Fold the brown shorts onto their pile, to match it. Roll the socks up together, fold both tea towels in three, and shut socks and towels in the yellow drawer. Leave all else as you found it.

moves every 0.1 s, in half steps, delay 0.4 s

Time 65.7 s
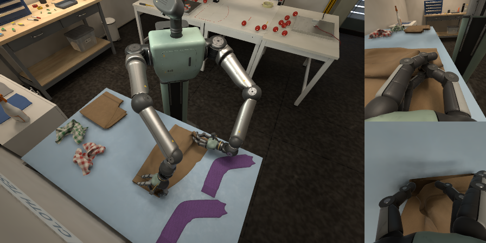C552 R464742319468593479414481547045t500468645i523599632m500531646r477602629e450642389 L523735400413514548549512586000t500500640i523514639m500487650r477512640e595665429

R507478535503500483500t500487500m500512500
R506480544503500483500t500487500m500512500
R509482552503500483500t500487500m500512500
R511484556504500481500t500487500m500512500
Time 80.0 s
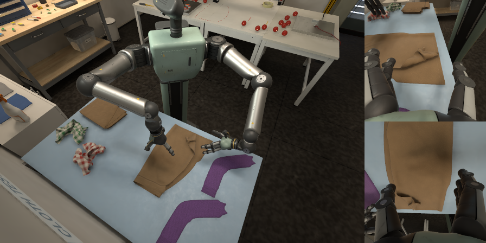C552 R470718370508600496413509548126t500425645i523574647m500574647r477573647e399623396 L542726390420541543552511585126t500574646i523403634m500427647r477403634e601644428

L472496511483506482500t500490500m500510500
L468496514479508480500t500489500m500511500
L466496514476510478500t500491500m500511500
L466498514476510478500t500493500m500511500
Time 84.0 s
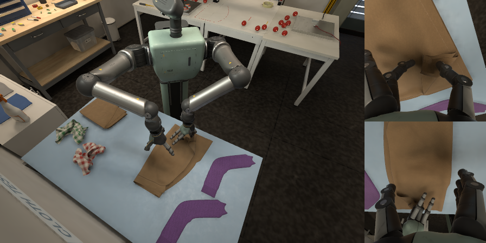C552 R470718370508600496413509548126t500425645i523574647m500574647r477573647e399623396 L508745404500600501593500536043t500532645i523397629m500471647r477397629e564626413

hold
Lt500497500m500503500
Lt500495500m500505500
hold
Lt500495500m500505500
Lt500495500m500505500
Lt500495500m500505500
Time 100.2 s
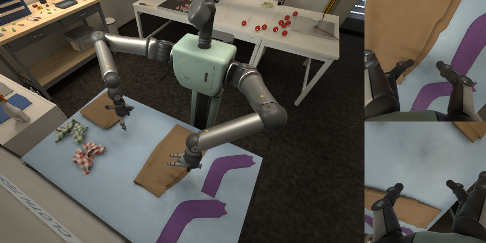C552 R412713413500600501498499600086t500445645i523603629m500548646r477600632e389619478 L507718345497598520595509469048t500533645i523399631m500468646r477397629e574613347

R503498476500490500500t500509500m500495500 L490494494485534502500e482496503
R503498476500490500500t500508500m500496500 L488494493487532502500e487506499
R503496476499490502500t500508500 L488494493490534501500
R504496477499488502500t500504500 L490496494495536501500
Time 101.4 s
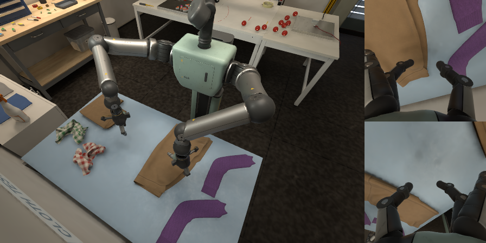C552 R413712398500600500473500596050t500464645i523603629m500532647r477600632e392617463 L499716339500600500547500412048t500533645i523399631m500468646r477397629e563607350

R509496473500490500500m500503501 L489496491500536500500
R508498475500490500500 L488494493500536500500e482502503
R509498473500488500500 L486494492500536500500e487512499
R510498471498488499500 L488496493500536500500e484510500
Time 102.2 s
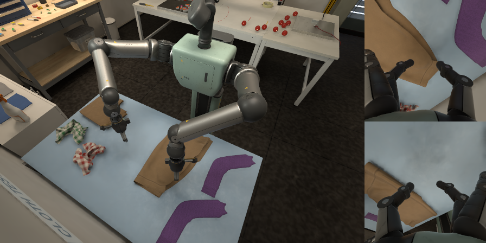C552 R416712385500600501457499590047t500467645i523603628m500532647r477603629e398614451 L493714335500600500492500400048t500533645i523399631m500468646r477397629e558608351

R509496473500488500500 L488494493500538500500e487514499
R510496471500488500500 L491496492500536500500e485506502
R513496471500488500500 L489494491500536500500e480500506
R512498472500488500500 L488494493499536502500e483510501
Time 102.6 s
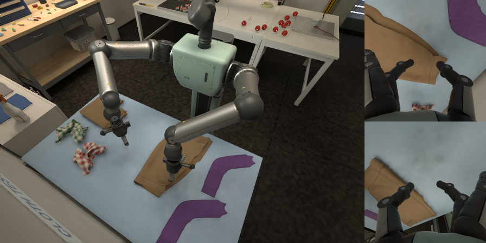C552 R418712379500600500449500586047t500467645i523603629m500532647r477603629e401614445 L490713333500600500465500406048t500533645i523399631m500468646r477397629e554608352

R512498472499488502500 L488494493499536502500e483512501
R513496471499490502500 L489496491500536500500
R513496471500490500500 L488496493500536500500
R513496471500488500500 L486494492500538500500
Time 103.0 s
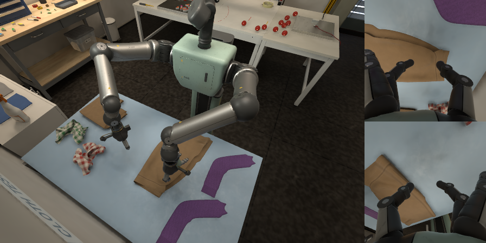C552 R420711372500600501442500581047t500467645i523603629m500532647r477603629e405614439 L487713330500600500440500420048t500533645i523399631m500468646r477397629e552609353

R513498471500488500500 L488496493500536500500e483514501
R513498471498488499500 L488496493499536502500
R515498472498488499500 L491498492499536502500
R515498472499490502500 L488496493500538500500e478512505
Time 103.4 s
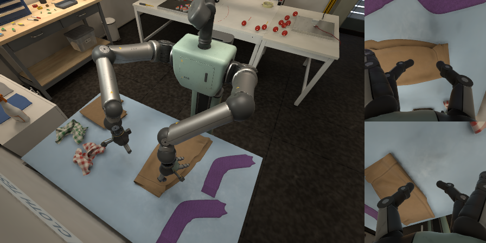C552 R423711364500600501434499575047t500467645i523603629m500532647r477603629e409614433 L484712328500600500418500443048t500533645i523399631m500468646r477397629e548608354

R513496471499490502500 L488494493500538500500e479516504
R514496469500488500500 L490496494500536500500
R516498470500488500500 L488496493500536500500e477510507
R516498470500488500500 L488496493500536500500e478516505
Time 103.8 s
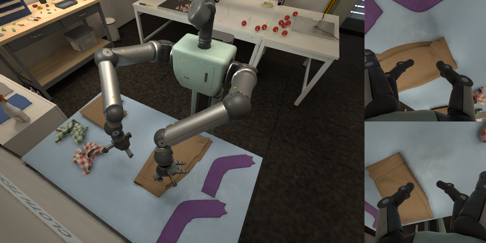C552 R425711358500600500428500570047t500467645i523603629m500532647r477603629e414614428 L481712326500600500407500464048t500533645i523399631m500468646r477397629e545610355

R515496472500488500500 L488498493500536500500
R516496470500490500500 L488498493499536502500
R516498470499490502500 L488496493497538501500e480512506
R516498470499488502500 L488496493498538499500e477518507
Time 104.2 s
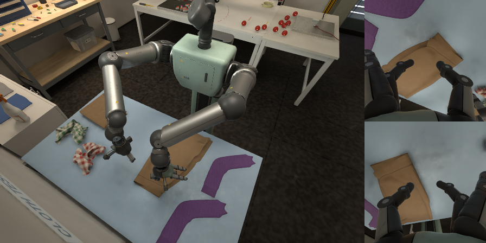C552 R428711350500600500422500562047t500467645i523603629m500532647r477603629e421615421 L478711324500600500400500495048t500533645i523399631m500468646r477397629e541612356

R516498470498488499500 L488498493500536500500e474518508
R517498468498488499500 L490496494500536500500e476516509
R519496469500488500500 L488496493500536500500e475514511
R513496478499492502500 L491498495500528500500e480512509
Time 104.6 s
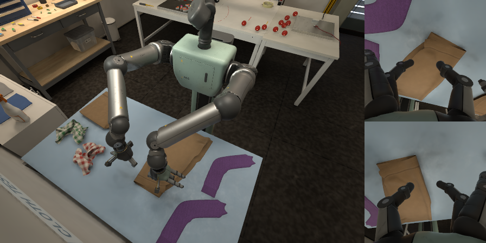C552 R431711344500600501417500556047t500467645i523603629m500532647r477603629e428616416 L475711322500600500402500520048t500533645i523399631m500468646r477397629e538613357

R508496491499496502500 Le488512504
hold
L501498503499500502500
hold
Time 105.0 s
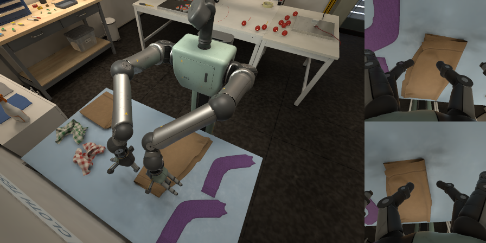C552 R435711337500600500413500549047t500467645i523603629m500532647r477603629e436618410 L472710320500600500411500545048t500533645i523399631m500468646r477397629e534615359

L503498502500500500500
hold
hold
R500500507
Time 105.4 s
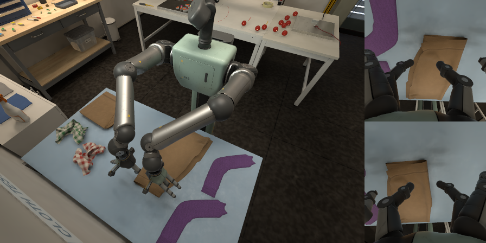C552 R435710336500600500412500548047t500467645i523603629m500532647r477603629e437618410 L472710320500600500412500548048t500533645i523399631m500468646r477397629e534616358

hold
hold
L501498503
hold
R501500503
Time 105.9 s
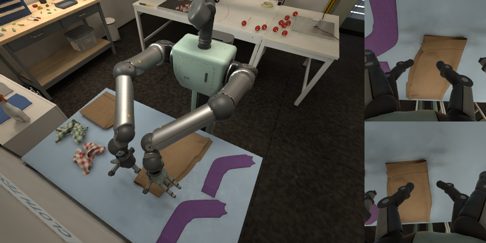C552 R435711337500600500412500548047t500467645i523603629m500532647r477603629e436618411 L472710320500600500412500548048t500533645i523399631m500468646r477397629e534616358

R501508503e508516495 L502506504e492514502
R502522504e508530495 L502522504e492530502
R502538504e508544495 L503538502e492544502
R501548503e506552494 L502548501e492552502
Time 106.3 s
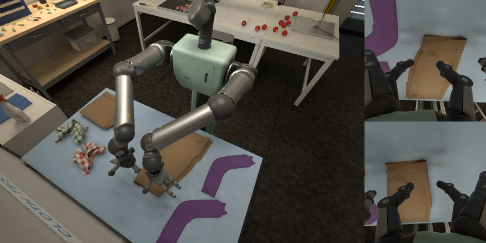C552 R435711337500600500412500548047t500467645i523603629m500532647r477603629e436618410 L472711320500600500412500548048t500533645i523399631m500468646r477397629e534616358

R501548503e506552494 L502546501e492552502
R502542504e505548496 L501542503e492548502
R502536504e505546496 L502536504e493544503
R502536504e508546495 L502536504e493546503
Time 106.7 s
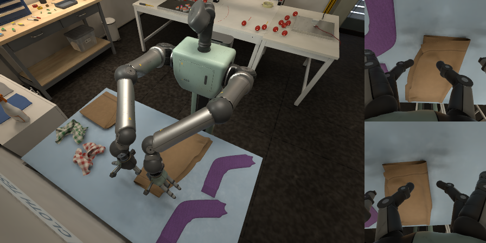C552 R435719337500600500412500548047t500467645i523603629m500532647r477603629e436625410 L472718320500600500412500548048t500533645i523399631m500468646r477397629e534623358

R501540503e508548495 L503540502e492550502
R501538503e508546495 L502538501e491548504
R501534503e507546497 L501534503e492544505
R502524504e507538497 L502524504e492536505
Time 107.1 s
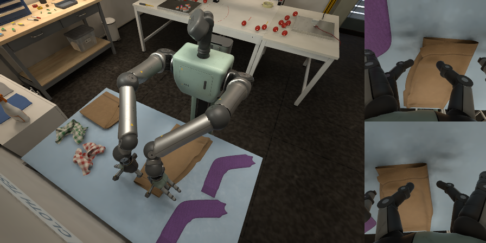C552 R435729337500600500412500548047t500467645i523603629m500532647r477603629e436634410 L472729320500600500412500548048t500533645i523399631m500468646r477397629e534632358

Le493522503
hold
hold
hold
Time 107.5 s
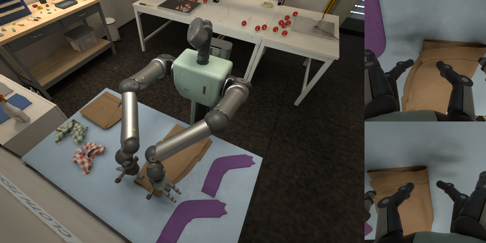C552 R435736337500600500412500548047t500467645i523603629m500532647r477603629e436642410 L472735320500600500412500548048t500533645i523399631m500468646r477397629e534640359

hold
R501506503 L501506503
R502512504 L502512504
R505518503 L504520505
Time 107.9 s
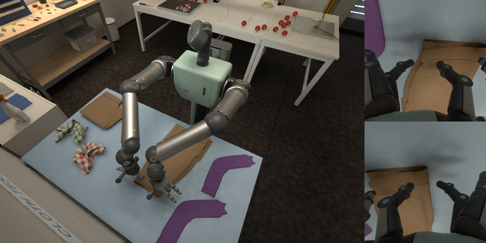C552 R435736337500600500412500548047t500467645i523603629m500532647r477603629e436643411 L472735320500600500412500548048t500533645i523399631m500468646r477397629e534640359

R505522503 L504524505
R506524501 L504526505
R503524502 L506524506
R505526503 L505526508
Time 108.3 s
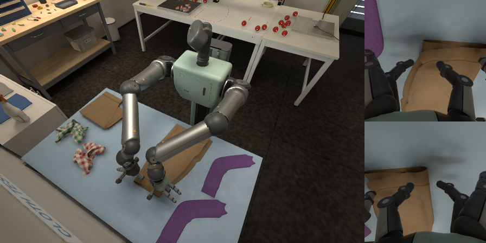C552 R435738337500600500412500548047t500467645i523603629m500532647r477603629e436644410 L472738320500600500412500548048t500533645i523399631m500468646r477397629e534642358

R505524503 L503524507
R505518503 L502520504
R502512504 L502512504
L502504504
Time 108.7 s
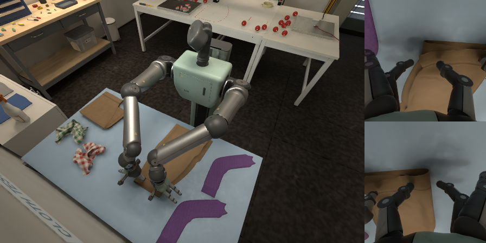C552 R436744337500600500412500548047t500467645i523603629m500532647r477603629e437648409 L473744321500600500412500548048t500533645i523399631m500468646r477397629e534645357

R501500503
hold
hold
hold
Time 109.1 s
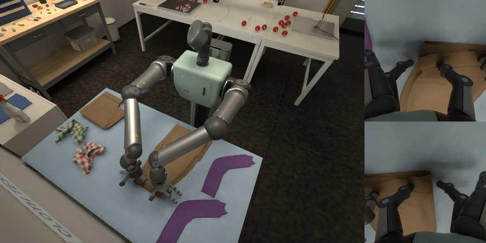C552 R436747337500600500412500548047t500467645i523603629m500532647r477603629e437649409 L473747321500600500412500548048t500533645i523399631m500468646r477397629e534647357

R501500503 L502502501
R501504503 L502504501
R502506504 L503506502
R501504503 L502504504
R501504503 L502504504
R502504504 L501506503
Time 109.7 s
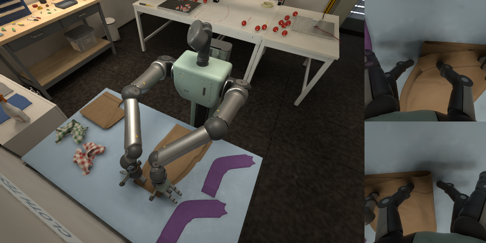C552 R436748337500600500412500548047t500467645i523603629m500532647r477603629e437650409 L473748321500600500412500548048t500533645i523399631m500468646r477397629e534647357

R501504503 L502506501
L502506501
hold
R501504503500500500500t500499501
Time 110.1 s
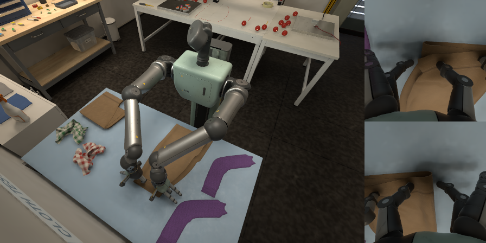C552 R436748337500600500412500548047t500467645i523603629m500532647r477603629e437650409 L473749321500600500412500548048t500533645i523399631m500468646r477397629e534648356

R501506503 Lt500501501
hold
L503506502
Rt500498501
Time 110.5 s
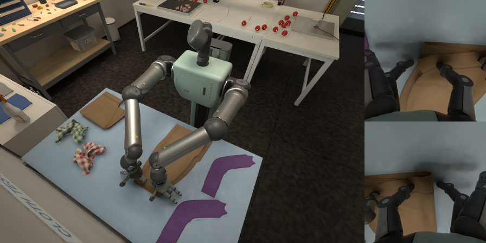C552 R436749336500600500412500548047t500467645i523603629m500532647r477603629e437651409 L473749321499600500412499548048t500533645i523399631m500468646r477397629e534648356

hold
L501506503499500497500
hold
hold
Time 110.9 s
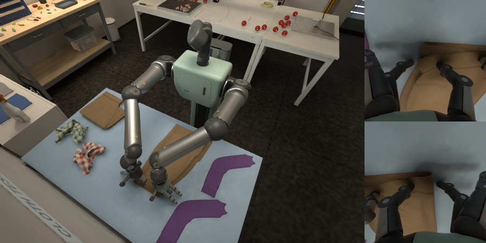C552 R436749336501600499412501548047t500467645i523603629m500532647r477603629e436651409 L473749321499600500412499548048t500533645i523399631m500468646r477397629e535648356

Rt500501500m500498500 Lt500499500i500498498m500501500
Rt500505500m500495500 L501506503t500495500m500505500
R502506504m500495500 L500506504
R502504504t500505500m500495500 L500506504t500495500m500505500
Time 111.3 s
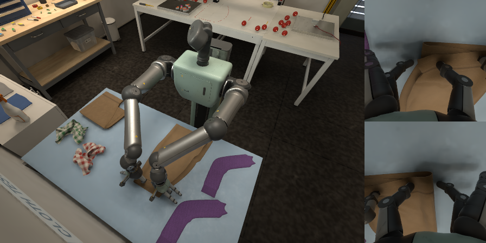C552 R436749336501600499412501548046t500467645i523603629m500532647r477603629e436651409 L473749321499600500412499548047t500533645i523399631m500468646r477397629e534648356

Rt500505500m500495500 L500506504t500495500m500505500
R501506503t500505500m500495500 L500504504t500495500m500505500
Rt500505500m500495500 L500506504t500495500m500505500
R501504503t500506500m500495500 L500506504t500495500m500505500
Rt500501500m500495500 Lt500495500m500505500
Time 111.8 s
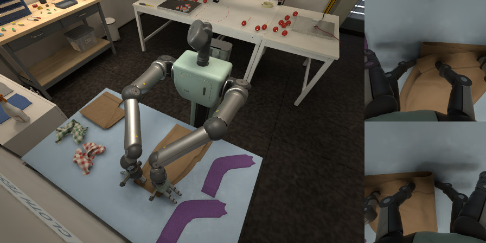C552 R437749336501600499412501548039t500470645i523603629m500527647r477603629e436651409 L472749321499600500412499548040t500530645i523400631m500473646r477397629e534648357

R500506504m500494500 L501506503t500495500m500505500
R501506505m500494500 L500506504t500500501m500505500
Rm500494500 L500506504t500501500m500505500
R501506503m500494500 L501506503m500505500
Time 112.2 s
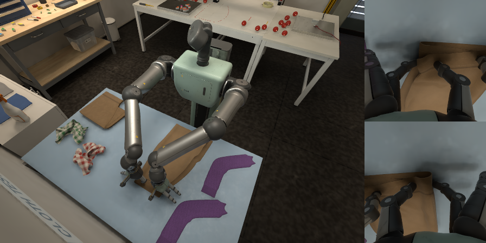C552 R437749336501600499412501548030t500473645i523603629m500520647r477603629e437651408 L471749322499600500412499548030t500526645i523400631m500479647r477397629e533648357

Rm500494500 L500506504m500505500
R502506504m500494500 L498504503m500506500
Rm500493499 L497504505m500506500
R503506502m500493499 L497506505m500506500
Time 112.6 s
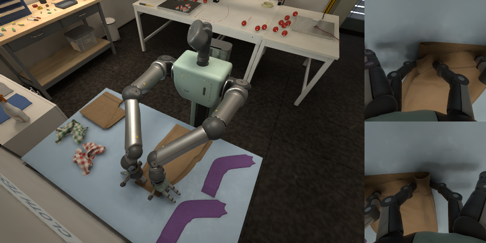C552 R437749336501600499412501548024t500473645i523603629m500514647r477603629e437651408 L471749322499600500412500548024t500525644i523400631m500484647r477397629e532649357

Rm500493499 Lm500507499
Rm500494499 Lm500507499
Rm500494499 Lm500507499
Rt500501500m500498499 Lm500507499
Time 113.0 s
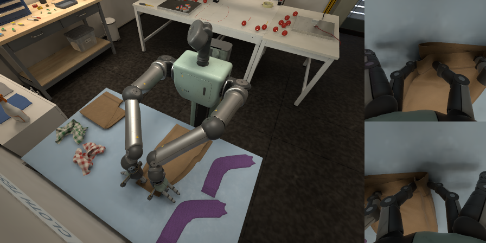C552 R437749336501600499412501548019t500473645i523603629m500510647r477603629e437651408 L470749322500600500412500548019t500524644i523400631m500488647r477397629e532649358

Rt500507498i500497503m500489494r500498502 Lm500507499
Rt500514496i500494505m500480489r500494505 Lt500498500i500498498m500506497r500501500
Rt500518494i500494505m500475485 Lt500491498i500501500m500515492r500504503
R500504504t500515495i500494505m500481489r500494505 Lt500485496i500504503m500523486r500506505
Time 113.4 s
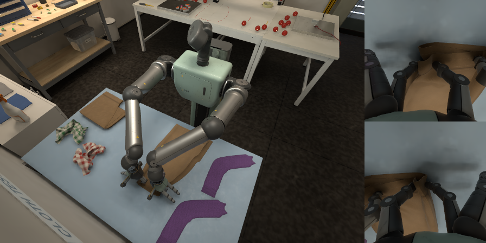C552 R438749336501600499412501548014t500473645i523603629m500506647r477603629e438651408 L470749322500600500412500548012t500524644i523400631m500495647r477397629e531649358

Ri500494505r500494505 Lt500484495i500506505m500522487r500506505
Ri500494505r500493505 Li500505504r500506505
Ri500493505m500482489r500493505 Li500503502r500506505
Ri500494504r500493504 Lt500485495i500503502r500507505
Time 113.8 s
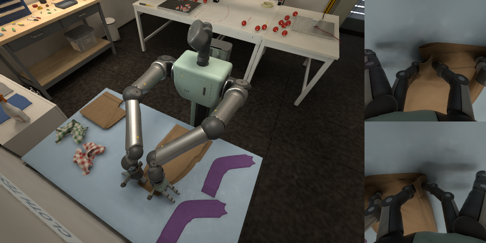C552 R438749336501600500412501548002t500478643i523598633m500498643r477598633e438651408 L470749322500600500412500548004t500522644i523402633m500501645r477400631e531649358

Ri500497502r500493504 Lr500507504
R500500504i500496502r500493504 L502500504498500499500i500503502r500507504
R501490505498500503500r500493504 L504492505495500501500i500503502r500507504
R503478507491500507500i500497502 L506478506492500502500m500520487r500507504
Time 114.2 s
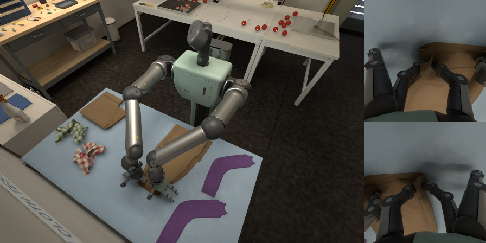C552 R438749336501600500412501548002t500478643i523591639m500498643r477590639e438651408 L470749323500600500412500548002t500521644i523409639m500502644r477406637e531649358

R505464508489500507500i500496502 L505464508488500504500i500502501r500507503
R504454509486500508500r500498501 L504454509486500508500
R504454509485500510500i500498501 L507454509485500510500r500504502
R505456508482500510500i500498501 L505458508483500509500i500502501
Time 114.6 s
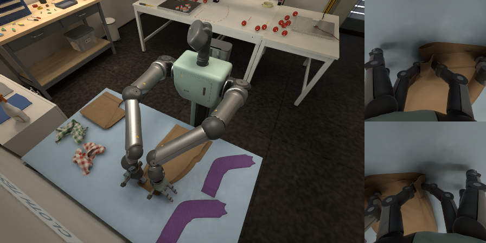C552 R438748336499600498412500548002t500478643i523586641m500498643r477582643e435648410 L470748323499600498412500548002t500521644i523412641m500502645r477415642e534646357

R505458508481500512500i500497501r500499500 L505460508480500509500i500503501
R504456509478500513500i500498501 L505458508477500512500
R505456510477500512500i500498501r500499500 L507460509477500512500i500503502
R507456511477500512500i500498501r500499500 L505460510478500513500i500505502
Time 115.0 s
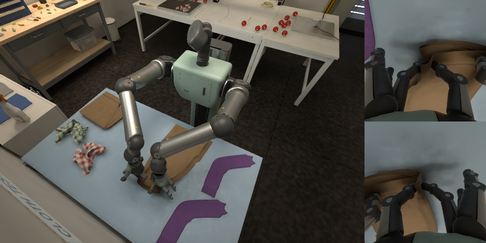C552 R438737337491599485412500548002t500478643i523583643m500498643r477580645e428640416 L471738324492599485412501548001t500521644i523414642m500502644r477422645e542638355

R507458511478498513500 L504460509477500514500i500504502
R508456510477498512500 L507462509476500513500i500502501
R508458510477500512500 L507464509477500512500i500502501
R505464510479500511500i500499500 L504466509479500511500
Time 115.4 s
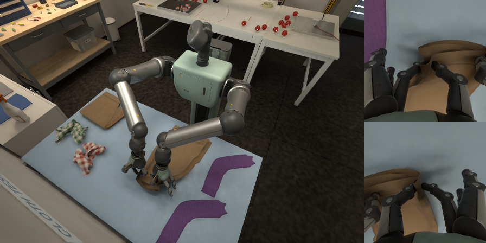C552 R439728339482593469412500548002t500478643i523580645m500498643r477578645e422633423 L471729325484594469412501548001t500521644i523418644m500502644r477423645e550631354

R502472508485500510500 L505474508485500510500i500501500
R503482507491500507500 L504484505490500505500i500501500
R503492502496500502500
hold
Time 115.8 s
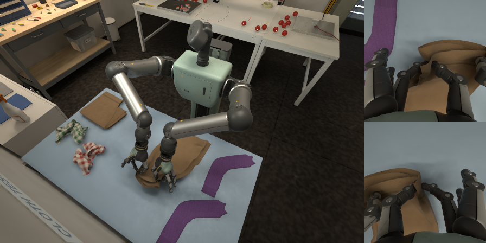C552 R440720340476586455412500548002t500478643i523579645m500498643r477578645e419627429 L472722326476586455412501548001t500521644i523421645m500502644r477423646e555626355

hold
R501498503
hold
hold
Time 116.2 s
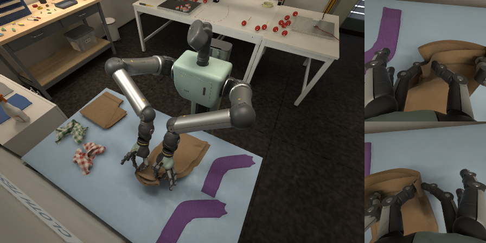C552 R440717340473582450412500548002t500478643i523578645m500498643r477578645e419626430 L472719327473582449412501548001t500521644i523423645m500502644r477423646e556625356

R502496501
hold
hold
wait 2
R502486504496500502500 L502486504496500502500
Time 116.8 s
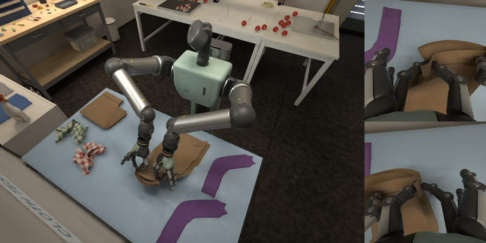C552 R440717340473582450412500548002t500478643i523578645m500498643r477578645e419626430 L472719327473582449412501548001t500521644i523423645m500502644r477423646e556625356

R503474507491500504500 L502474504492500505500
R504460509486500508500 L504460505489500507500
R505452510485502510500 L505452508485500510500
R505448510483502509500 L505450508482500510500
R505448508483500509500 L503450507482500510500e502474515
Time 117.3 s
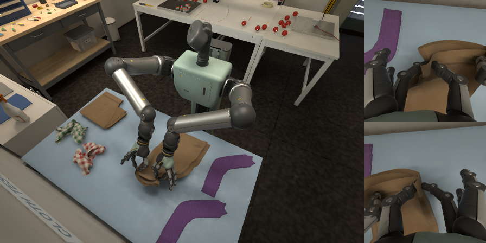C552 R441714341472580448412500548002t500478643i523578645m500498643r477578645e419624431 L472717327472580447412501548001t500521644i523423645m500502644r477423646e556623356

R505448508482500510500 L501450505483498509500
R505448508482500510500 L501450505483498509500
R507448509482500510500e512474512 L504450505482500510500
R504448509483500509500e512474512 L504452505483500509500
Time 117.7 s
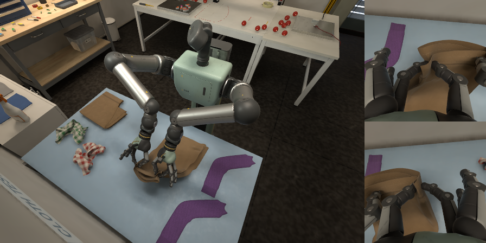C552 R441703342466571438412500548002t500478643i523578645m500498643r477578645e419619434 L473706328466571438412500548001t500521644i523423645m500502645r477423646e559618359

R505448508483500509500e512476512 L504450505483500509500
R503450507482500510500 L504450505482500510500
R503450507484500511500 L502450504482500510500
R504448505483500509500 L502450504482500510500
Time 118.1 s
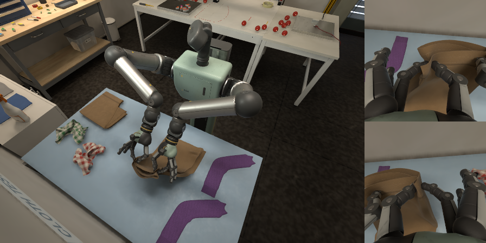C552 R442692343462560430412500548002t500478643i523578645m500498643r477578645e422613437 L473695329462560430412500548001t500521644i523423645m500502645r477423646e560613362

R504448505483500509500 L502450504483500509500
R502448504482502510500 L502448504483500509500
R502448504485502510500 L501448503485500510500
R503448502487500506500e520470517 L502450501486498508500e501480517
